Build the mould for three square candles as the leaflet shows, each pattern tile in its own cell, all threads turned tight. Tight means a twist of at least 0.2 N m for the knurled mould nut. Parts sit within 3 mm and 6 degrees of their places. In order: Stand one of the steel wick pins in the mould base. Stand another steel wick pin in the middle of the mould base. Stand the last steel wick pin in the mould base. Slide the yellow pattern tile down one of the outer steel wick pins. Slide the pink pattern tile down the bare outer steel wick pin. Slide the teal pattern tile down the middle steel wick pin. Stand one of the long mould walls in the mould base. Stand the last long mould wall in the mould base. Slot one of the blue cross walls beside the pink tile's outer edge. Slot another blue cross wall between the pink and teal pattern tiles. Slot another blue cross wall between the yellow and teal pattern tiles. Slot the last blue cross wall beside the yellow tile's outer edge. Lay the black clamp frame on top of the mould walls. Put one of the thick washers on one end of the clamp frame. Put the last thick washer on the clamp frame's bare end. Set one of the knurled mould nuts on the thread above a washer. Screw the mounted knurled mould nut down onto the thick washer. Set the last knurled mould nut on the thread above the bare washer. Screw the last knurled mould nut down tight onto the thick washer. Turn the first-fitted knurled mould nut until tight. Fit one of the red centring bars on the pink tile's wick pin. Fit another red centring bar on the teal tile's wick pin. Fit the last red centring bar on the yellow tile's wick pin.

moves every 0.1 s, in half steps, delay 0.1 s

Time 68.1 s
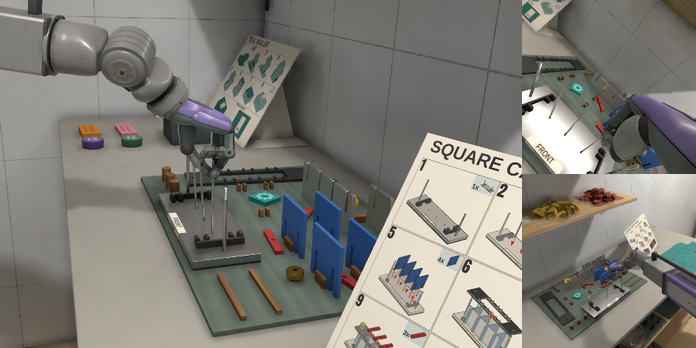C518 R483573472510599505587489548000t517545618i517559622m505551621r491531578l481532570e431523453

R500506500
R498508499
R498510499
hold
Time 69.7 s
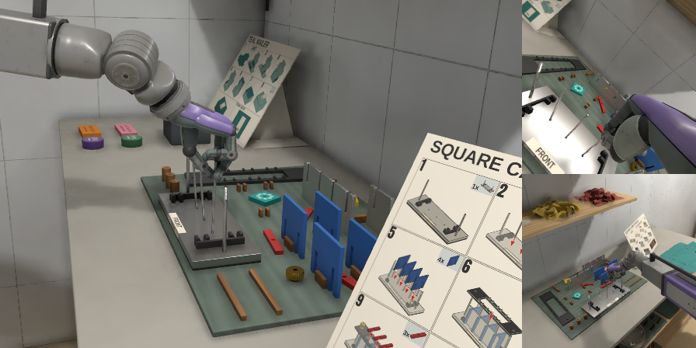C518 R484574474510599505587489548000t517545618i517559622m504552621r491531578l481532570e432524455

R497506495m501500500
R498508493
R498508493
R497506495m500498500
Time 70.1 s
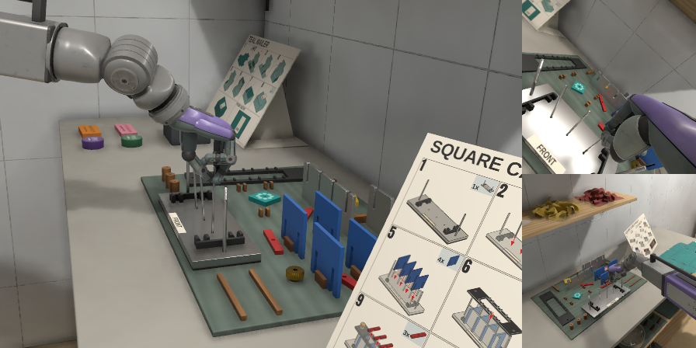C518 R484576473510599505587489548000t517545618i517559622m505553621r491531578l481532570e431526454

hold
R499500498
hold
Rm500498499
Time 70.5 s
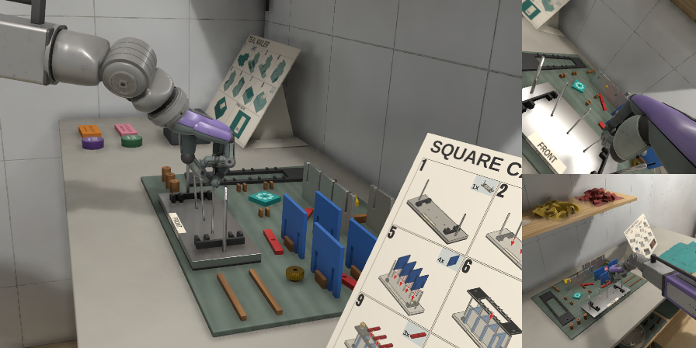C518 R484576473510599505587489548000t517546618i517559622m504551621r491531578l481532570e431526453

Rm500499499
Rt499493502i500501500m500500499
Rt500492502i500501500m500501500
Rt500492502i499500500
Rt499492502i500499500
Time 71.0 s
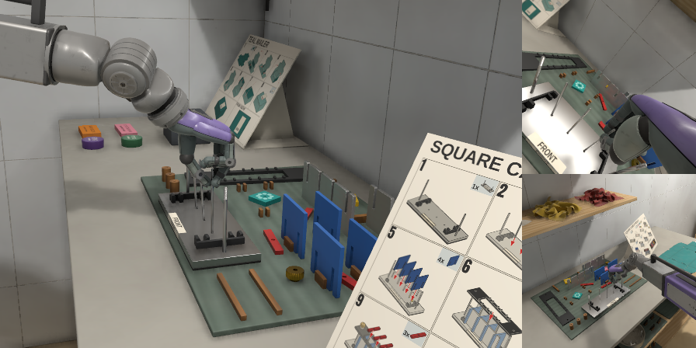C518 R484576473510599505587489548003t517538620i516559622m504552621r491531578l481532570e431526453

Rt498492502i500499500
Rt498492501
Rt498492501
Rt499495501
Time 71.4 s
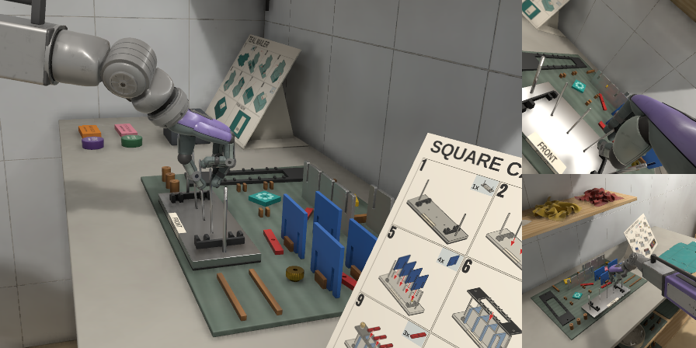C518 R484576473510599505587489548012t514528622i517558622m504552621r491531578l481532570e431526453

hold
hold
R500494500
R502488501t500501500
R502474501
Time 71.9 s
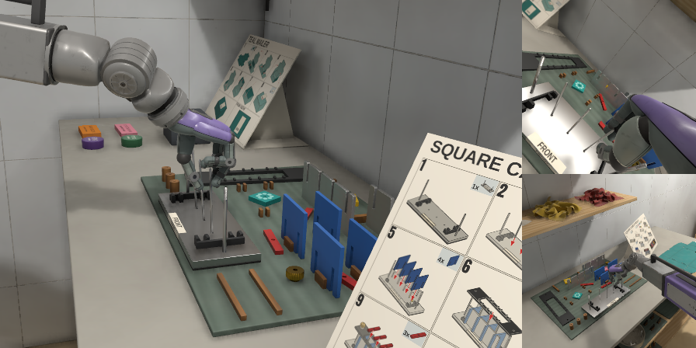C518 R484575473510599505587489548013t514527622i517558622m504552621r491531578l481532570e431525453

R502462501
R499460502
R500466500
R498480499
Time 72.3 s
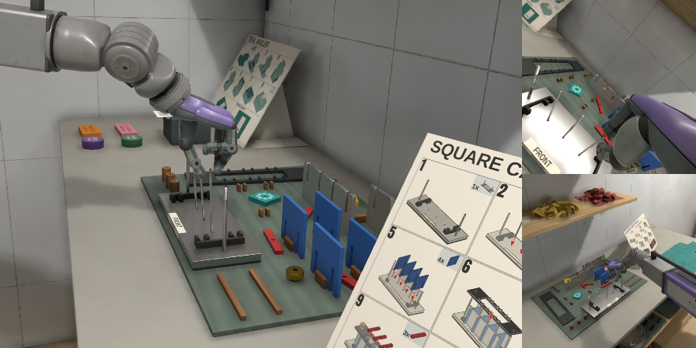C518 R484568473510599505587489548013t514527622i517558622m504552621r491531578l481532570e432519454

hold
hold
hold
Rt501503500i499506501m502485476
Rt501499499i499510501m502484466
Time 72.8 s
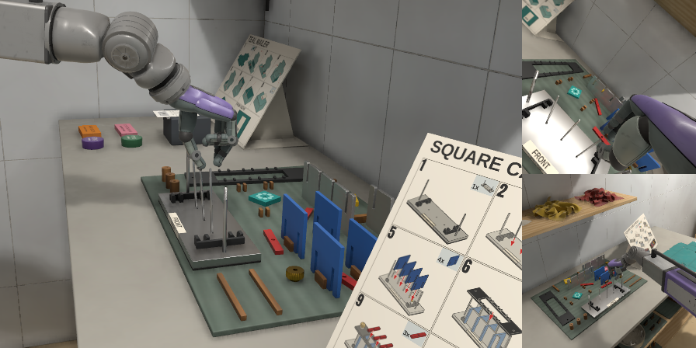C518 R484568473510599505587489548012t514528622i517558622m504551620r491531578l481532570e432519454

Rt501495499i499512501
Rt500491500i499512501
Rt500489500i500511500m500500496
Rt500489500i500512500
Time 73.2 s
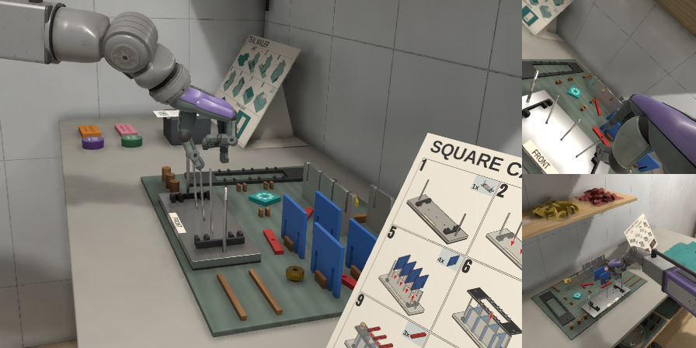C518 R484568473510599505587489548017t515523622i515572623m506536587r491531578l481532570e432519454

Rt500487501i500511500
Rt500489500i500511499
Rt500490500i500511498
Rt500489500i500511498
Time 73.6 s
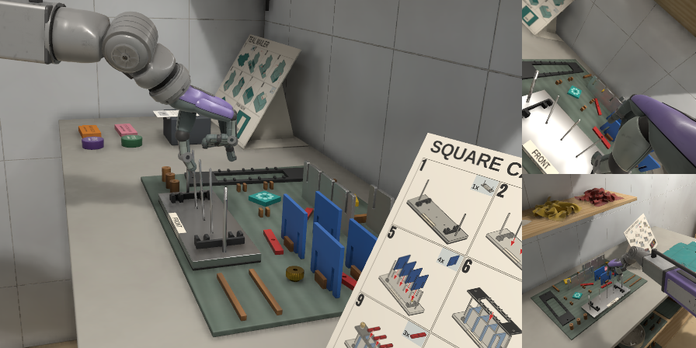C518 R484568473510599505587489548038t515508622i515586623m506536587r491531578l481532570e432519454

R498494499t500505500i500495501
R498488499t500505500i500495501
R500480500t500505499i500491501
R501478498t500502499
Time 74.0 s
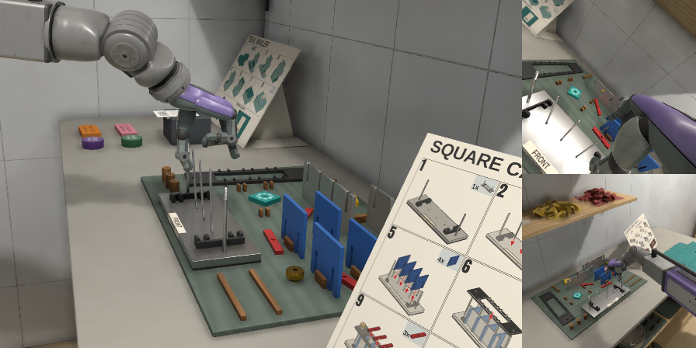C518 R484566473510599505587489548037t515509622i516586623m506536587r491531578l481532570e432517454

R498482499t500501500i499496500
R498490499
Rt500502500
Rt500503500
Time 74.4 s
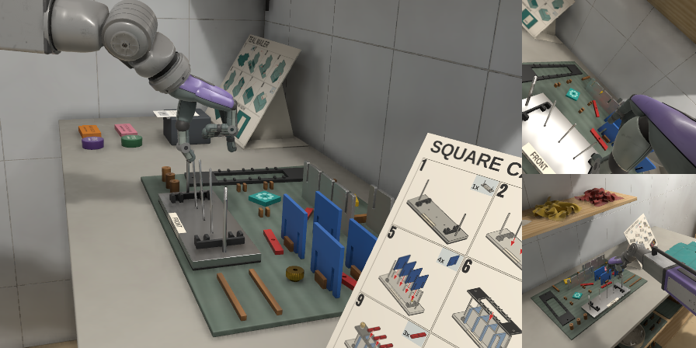C518 R484563473510599505587489548034t515510622i515582623m506536587r491531578l481532570e432515454

Ri500496500r500500499l501500500
Ri501500500
Rt500501500i500501500 B503494500
B509484500
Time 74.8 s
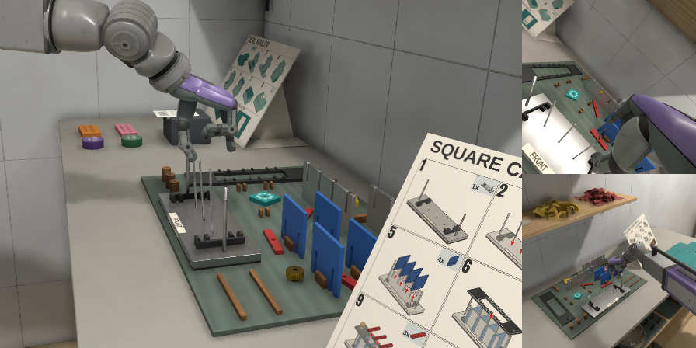C518 R484563473510599505587489548031t515513622i515581623m506536587r491531578l482532570e432515453

B517472500
B522462500
B526454500
B529450500
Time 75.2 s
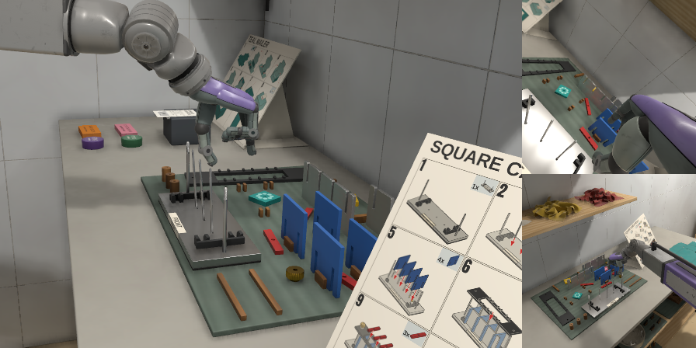C518 R500563463510599505587489548031t515513622i515582623m506536587r491531578l482532570e447515443

B531448499
B530450499
B526455500
B521463500
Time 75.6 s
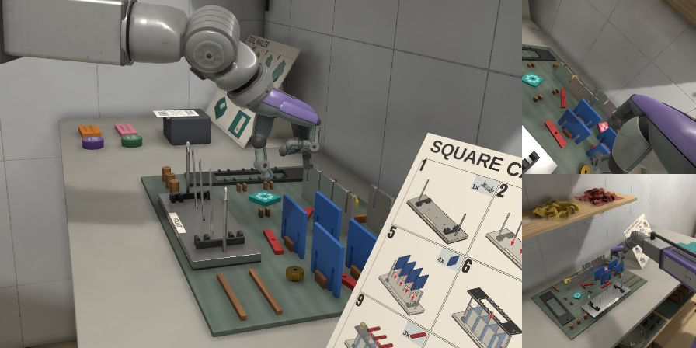C518 R519564450510599505587489548031t515513622i515582623m506536587r491531578l482532570e468515429

B516473500
B509485500
hold
hold
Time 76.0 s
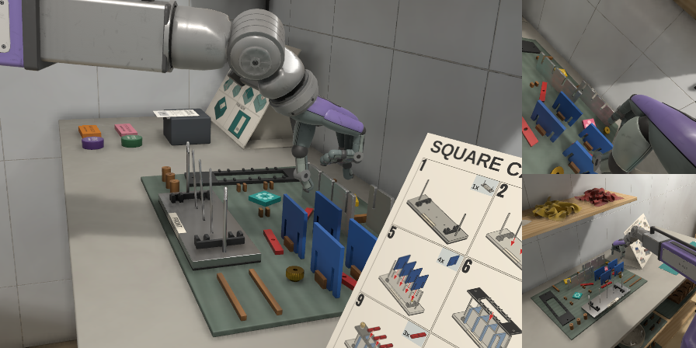C518 R528564444510599505587489548031t515513622i515582623m506536587r491531578l482532570e475515424

hold
hold
R503502511502500500500
R506504526503502503500
